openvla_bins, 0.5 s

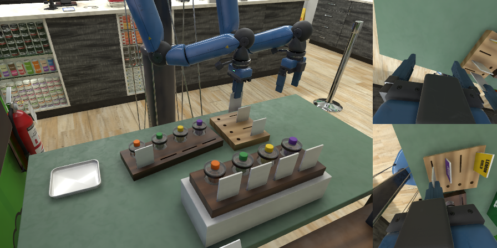R 205 -120 1013, 0 82 57, 41 52 -75, 3. L 426 -161 1046, -1 83 56, -83 31 -47, 94. Base. Camera 1466, 1 -83 -56

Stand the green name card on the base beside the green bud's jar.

81 159 62 127 121 124 0 128 128 128 128 128 128 255 128 128 128
